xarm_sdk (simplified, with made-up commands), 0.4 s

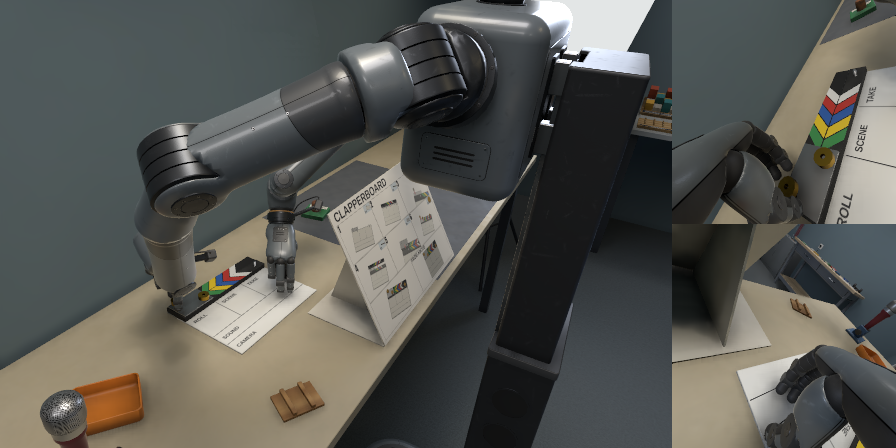R 427 -14 20, 0 0 -100, -50 87 0, 34, tips 17 21 123, 26 72 124, 6 72 124, -13 40 66. L 577 188 41, -1 0 -100, -76 64 1, 32, tips 17 -23 124, 26 -71 125, 6 -71 125, -13 -42 60. Base. Camera -114 779 711, 41 -77 -49, -87 -49 4
right.set_servo_cartesian([427.4, -14.1, 19.9, -180.0, -0.3, -150.2])
right.set_gripper_position(304)
right.move_thumb(16.8, 21.2, 123.4)
right.move_index(25.8, 72.0, 124.5)
right.move_middle(5.6, 72.3, 124.3)
right.move_ring(-13.1, 40.0, 66.3)
left.set_servo_cartesian([576.6, 187.6, 41.4, 179.5, -0.7, -130.1])
left.set_gripper_position(281)
left.move_thumb(16.9, -22.8, 124.3)
left.move_index(25.7, -71.2, 124.8)
left.move_middle(5.6, -70.7, 124.6)
left.move_ring(-13.4, -42.1, 59.6)
base.move(0.0, 0.0, 0.0)

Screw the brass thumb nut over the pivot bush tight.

right.set_servo_cartesian([426.5, -15.7, 14.1, -180.4, -0.3, -150.2])
right.set_gripper_position(328)
right.move_thumb(16.8, 19.3, 123.8)
right.move_index(25.8, 73.8, 124.7)
right.move_middle(5.6, 72.4, 124.4)
right.move_ring(-13.2, 40.0, 66.5)
left.set_servo_cartesian([579.4, 188.0, 41.4, 179.4, 0.4, -77.5])
left.set_gripper_position(309)
left.move_thumb(16.9, -20.6, 123.8)
left.move_index(26.3, -72.3, 124.7)
left.move_middle(5.6, -72.7, 124.4)
left.move_ring(-13.4, -40.9, 65.6)
